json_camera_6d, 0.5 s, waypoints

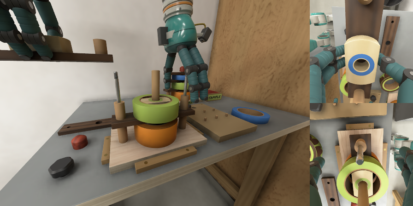R 64 -39 267, 11 93 35, 34 29 -89, 124, tips 0 -72 146, 12 70 147, -12 70 147. L -184 -89 174, -1 95 31, -35 -30 89, 42, tips 0 29 145, 12 -29 146, -12 -29 146. Base. Head -25 18. Camera 1008, 0 -95 -32
{"right": {"position": [0.064, -0.039, 0.267], "rotation": [0.933, -0.219, 0.286, 0.342, 0.291, -0.893], "gripper": 0.124, "thumb": [0.000, -0.072, 0.146], "index": [0.012, 0.070, 0.147], "middle": [-0.012, 0.070, 0.147]}, "left": {"position": [-0.184, -0.089, 0.174], "rotation": [-0.937, 0.102, -0.335, -0.350, -0.295, 0.889], "gripper": 0.042, "thumb": [0.000, 0.029, 0.145], "index": [0.012, -0.029, 0.146], "middle": [-0.012, -0.029, 0.146]}, "base": [0.000, 0.000, 0.000], "head": [-0.428, 0.323]}

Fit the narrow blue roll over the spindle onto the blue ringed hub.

{"right": {"position": [0.244, -0.016, 0.343], "rotation": [0.938, -0.164, 0.307, 0.344, 0.297, -0.891], "gripper": 0.124, "thumb": [0.000, -0.072, 0.146], "index": [0.012, 0.069, 0.147], "middle": [-0.012, 0.070, 0.146]}, "left": {"position": [-0.011, -0.102, 0.219], "rotation": [-0.940, 0.107, -0.325, -0.342, -0.293, 0.893], "gripper": 0.027, "thumb": [0.000, 0.001, 0.134], "index": [0.012, -0.005, 0.138], "middle": [-0.012, -0.004, 0.138]}, "base": [0.000, 0.000, 0.000], "head": [-0.429, 0.323]}
